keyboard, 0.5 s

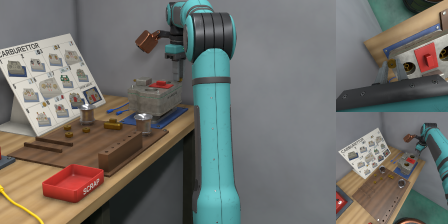R 39 415 1754, 0 100 0, -59 0 -81, 22. Camera 539, 0 30 95, 100 0 0

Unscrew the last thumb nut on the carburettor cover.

> a1 q56 x22
